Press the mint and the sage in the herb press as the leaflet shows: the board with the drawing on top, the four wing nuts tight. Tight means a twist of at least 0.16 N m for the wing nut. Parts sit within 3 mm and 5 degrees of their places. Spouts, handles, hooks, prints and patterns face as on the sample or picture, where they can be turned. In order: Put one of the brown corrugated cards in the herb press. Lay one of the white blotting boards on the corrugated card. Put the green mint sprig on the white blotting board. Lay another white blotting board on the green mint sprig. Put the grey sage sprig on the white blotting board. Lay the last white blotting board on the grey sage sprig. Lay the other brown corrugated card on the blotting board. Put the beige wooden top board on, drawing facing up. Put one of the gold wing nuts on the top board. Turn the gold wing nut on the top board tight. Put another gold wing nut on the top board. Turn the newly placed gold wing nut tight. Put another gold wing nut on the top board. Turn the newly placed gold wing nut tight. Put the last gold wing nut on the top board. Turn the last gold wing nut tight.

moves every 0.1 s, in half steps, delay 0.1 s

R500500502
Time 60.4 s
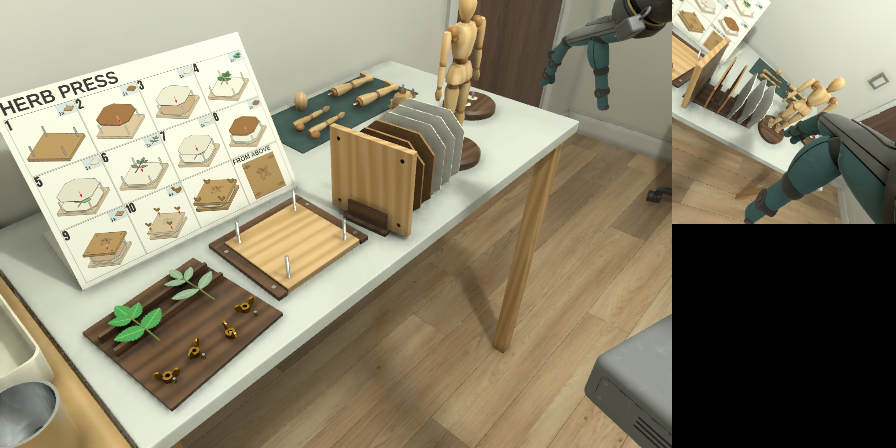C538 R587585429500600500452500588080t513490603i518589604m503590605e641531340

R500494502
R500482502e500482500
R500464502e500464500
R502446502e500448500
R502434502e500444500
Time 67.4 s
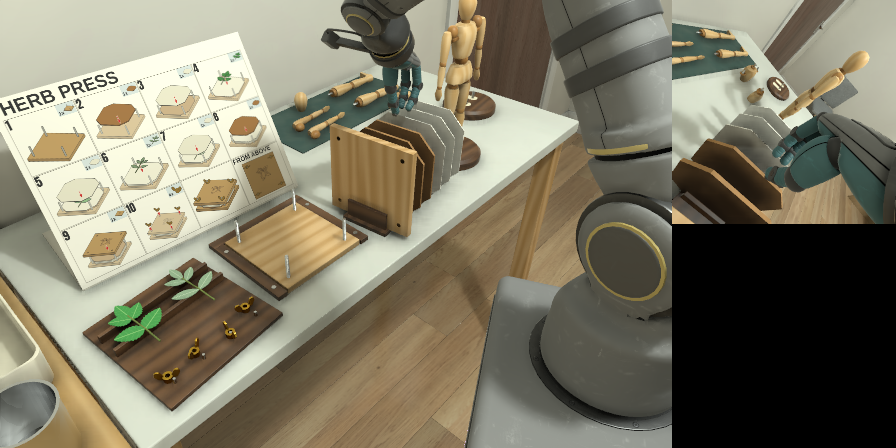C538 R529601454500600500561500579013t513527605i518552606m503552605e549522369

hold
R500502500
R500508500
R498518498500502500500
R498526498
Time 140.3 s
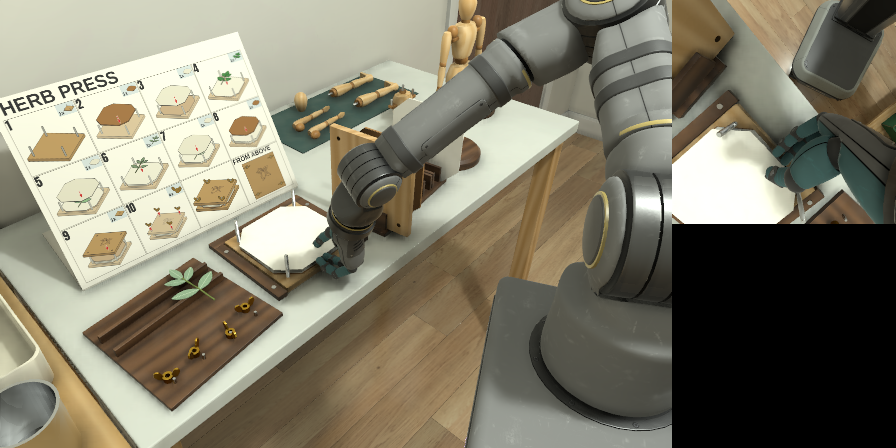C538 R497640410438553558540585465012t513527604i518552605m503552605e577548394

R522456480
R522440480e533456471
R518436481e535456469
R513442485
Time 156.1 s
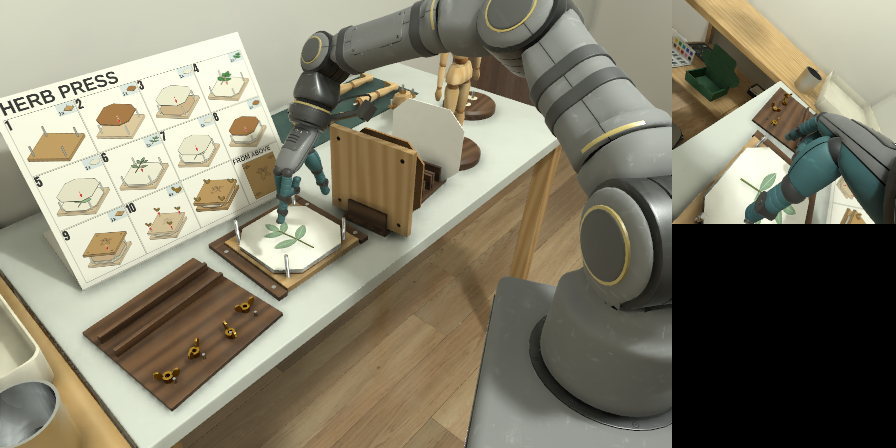C538 R490623417510599490433500426060t512489603i513587605m505537563e555550394

hold
R500500500t500506501i499498500
R500502500t500510499i499493499
R500506500502502502500t501514494i500488491
R500508500t500514488i500490490
R500512500504504502500t500511488i500491487
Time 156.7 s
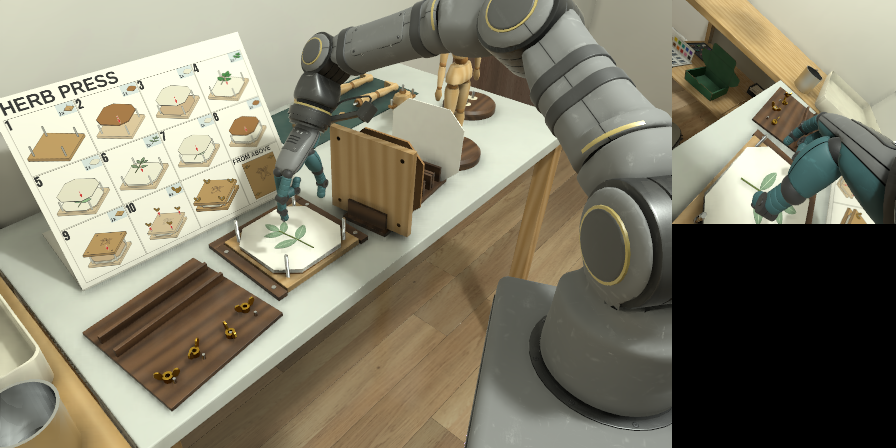C538 R490623417510599491432500426041t513502601i513574601m505537563e555551394

R500514500t501511492i501491493
R500514500504506500500t501510496i501490496
R500516500504506502500t501510499i501491499
R500516500504506502500t501510500i501488500
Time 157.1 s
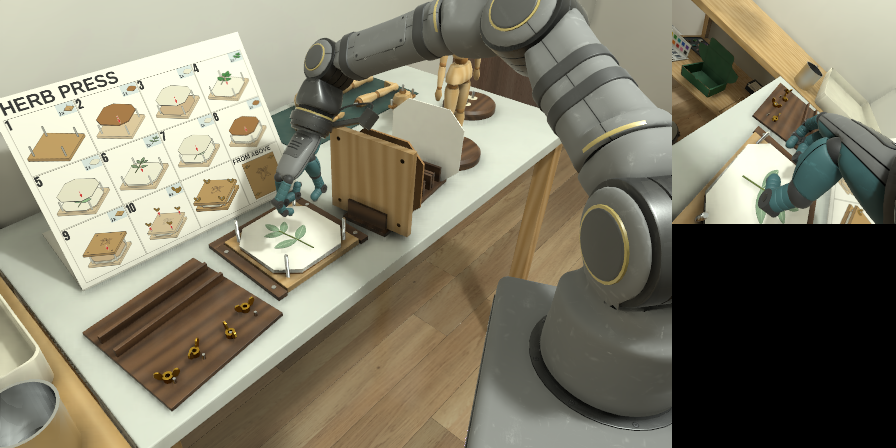C538 R490626417509599492431500428022t514516590i513563592m505537563e556550394

R500516500504504502500i501495500
R500516500504504502500i501495500
R500516500504504502500i500499500
R500514500504506500500t499495499i500495499m500500499
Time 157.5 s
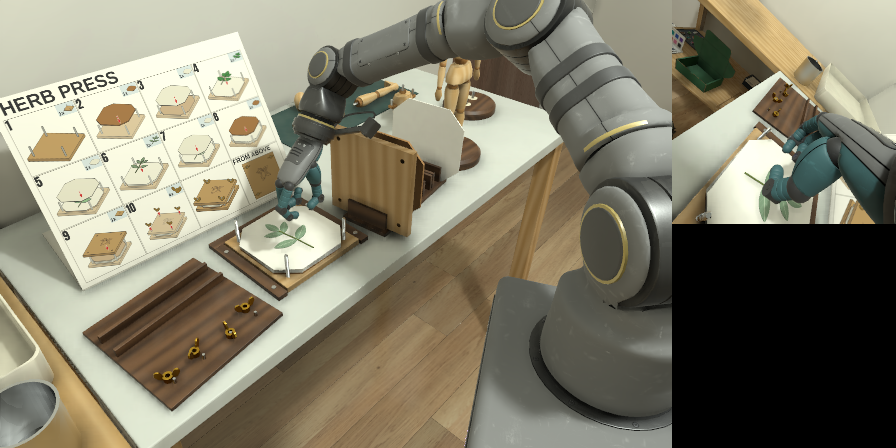C538 R490628417507600494429501430009t515524591i515555592m505537563e557550394

R498516500504506500500t499497500i500498500m501500500
R498514500506506500500t500501500i500499500
R500516500506504502500t500503499i500499499m500500499
R500516500504504502500t500501500i500499500m499500500
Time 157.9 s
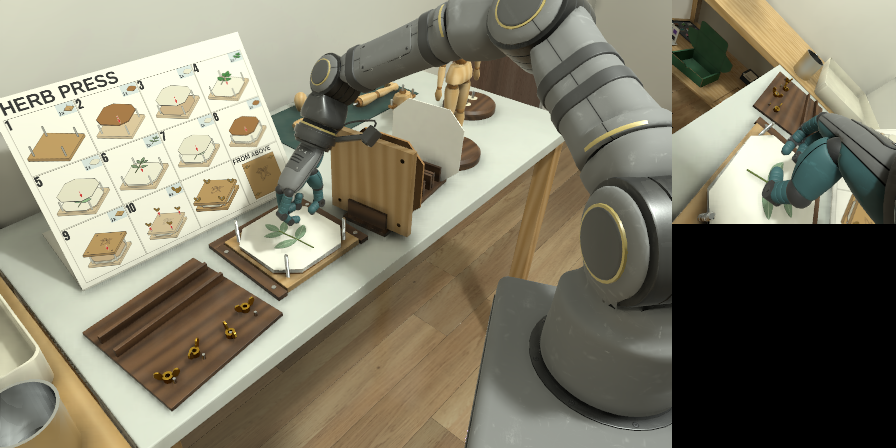C538 R489631417506600497426502432009t514523591i515553592m506536562e558550394

R500516500504504502500i500499500
R500516500504504502500t500502499i500497499m500500499
R500516500504504502500t500501500i500499500m500500501
R500516500504506502500t500503499i500498499m500500499
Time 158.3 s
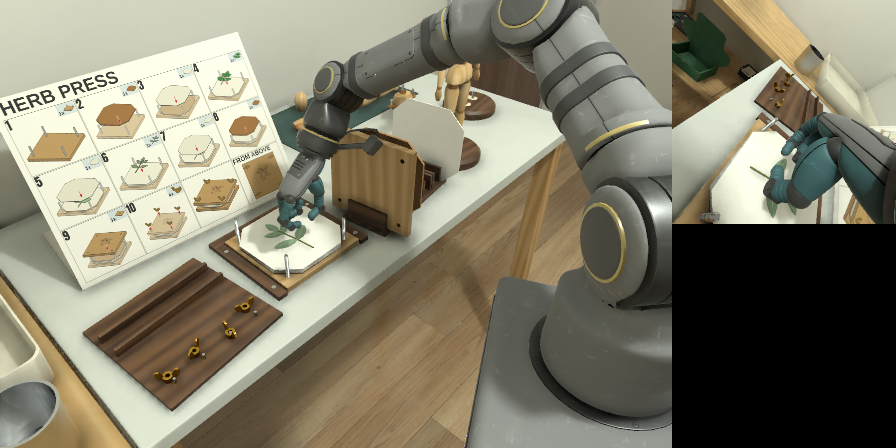C538 R490634418505600499425503434007t514524590i515551591m505536561e559550395

R498516500504506502500t501501501i500502501m500500501
R498516500504506502500
R498516500504504502500
R500516500504504500500
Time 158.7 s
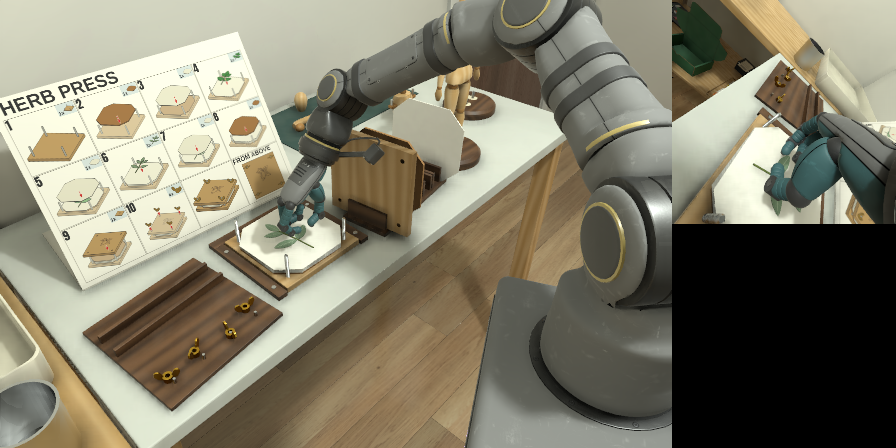C538 R489636418504600501423503437006t515526591i515553592m505536562e559550395

R500518500
R500520500502502500500
R500522500
R500522500
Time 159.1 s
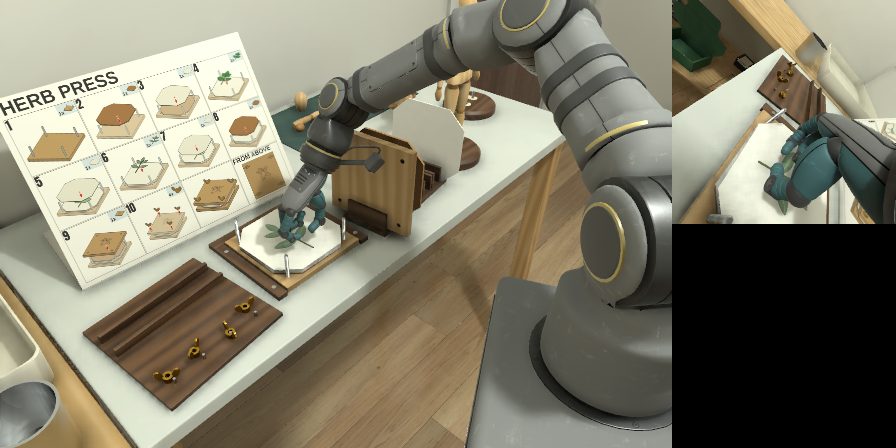C538 R489640418504600502422504438006t515526591i515553592m505536562e559551395

R498520500
R498518500
R498514500
R500510498
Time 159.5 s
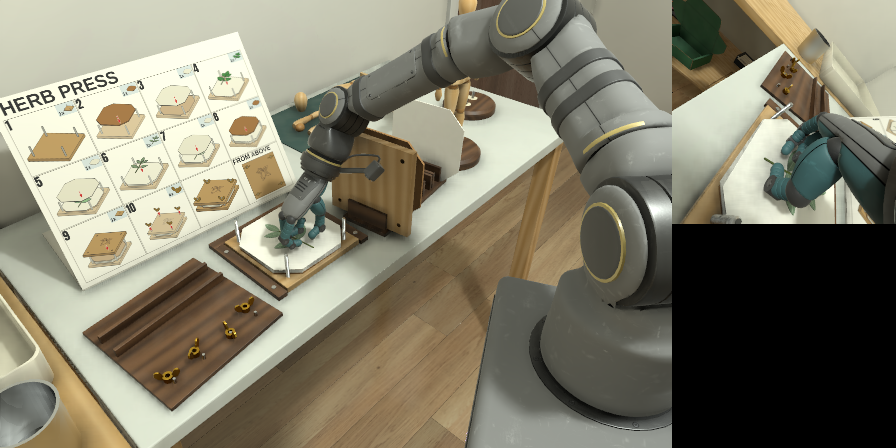C538 R489643418503600502422504438006t515526591i515553592m505536562e559553396

hold
hold
R500500500
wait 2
Rt499505500i500495500
hold
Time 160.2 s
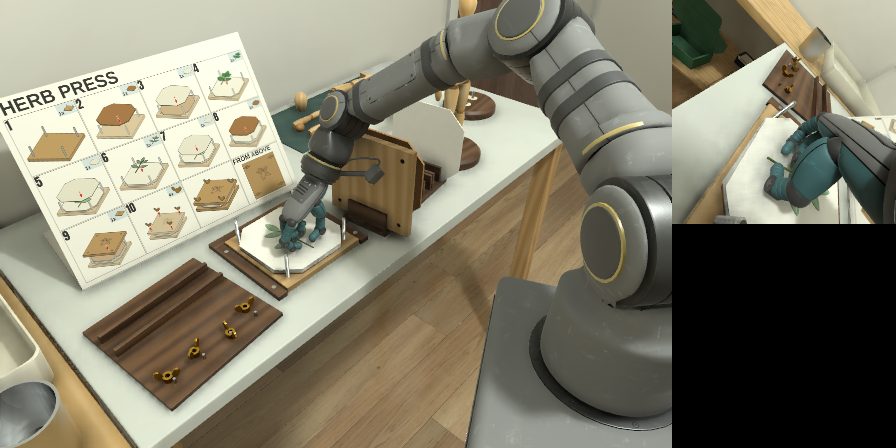C538 R489644418503600502422504438006t515526591i515553592m505536562e559554396

Rt500504500i501495500
Rt500503500i501495500
Ri500495500
Rt500503499i500495499
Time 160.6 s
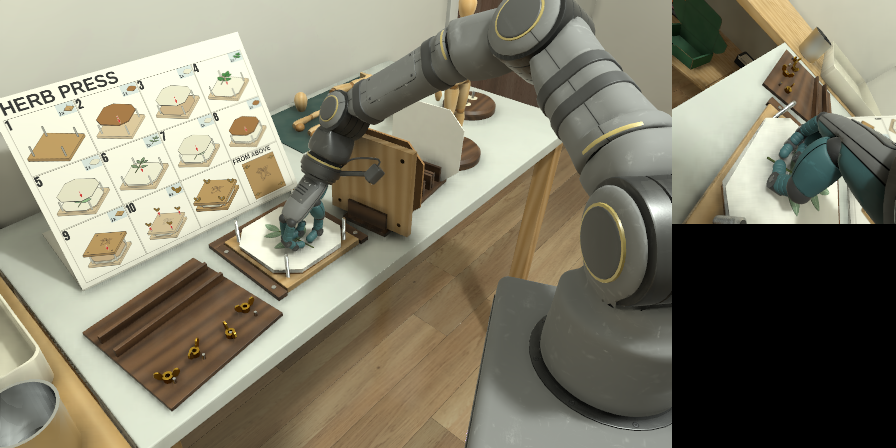C538 R489644418503600502422504438000t514530591i516547592m505536562e559554396

Rt500504499
Rt500504500
Rt500504500
Rt500500499
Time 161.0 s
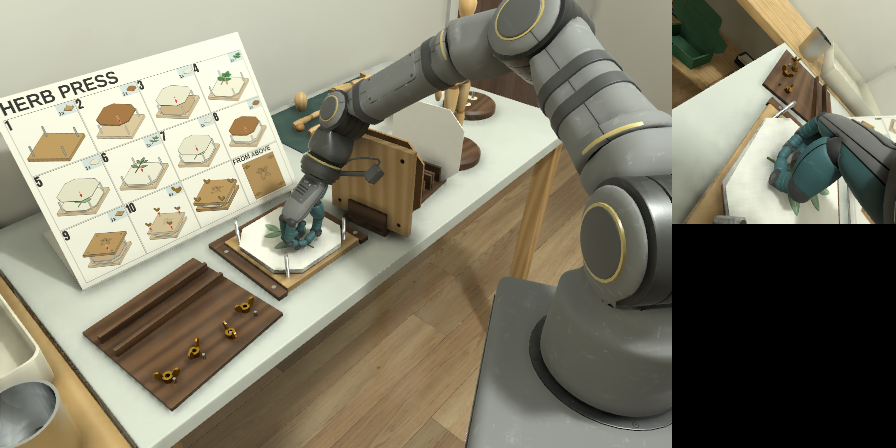C538 R489644418503600502422504438000t514534591i516544592m505536562e559554396

Rt501501498i501497498m500500498
Ri501496498m500500497
hold
Rm500500498
Ri500498499m500500498
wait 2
Ri500499499
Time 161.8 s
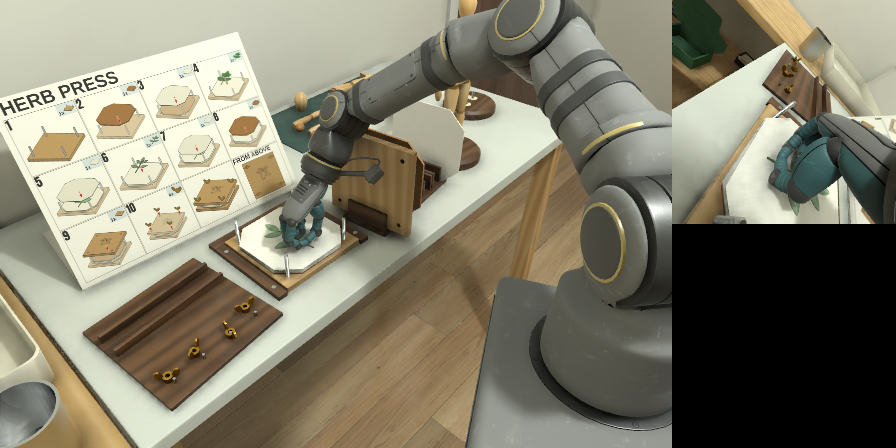C538 R489644418503600502422504438000t515533590i516542591m505536558e559554396

Rt500498500i500503500m500500502
Rt500495500i499508500m500501503
Rt500494501i499509501m500501503
Rm500500502
hold
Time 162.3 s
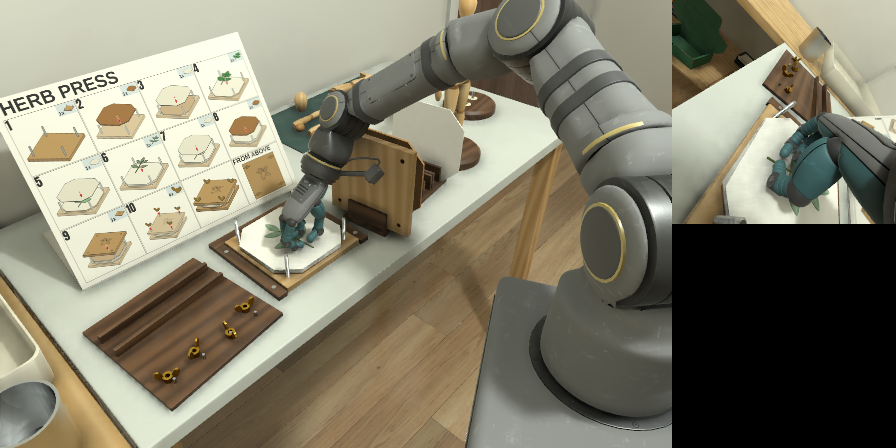C538 R489644418503600502422504438002t515529590i515550592m505537561e559554396

Rm500500501
Rm500500501
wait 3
R500502500
R500504500
hold
hold
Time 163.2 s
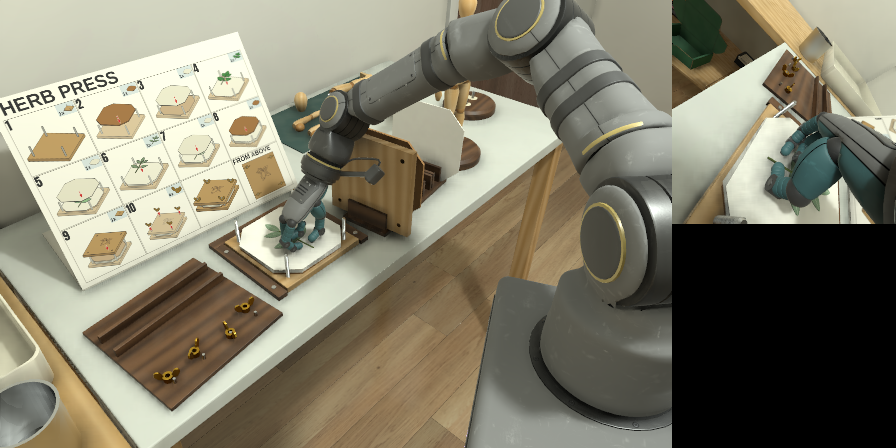C538 R489644418503600502422504438005t515527591i515552592m505537562e559554396

hold
hold
Rt500505500i500494500
hold
Ri501494500
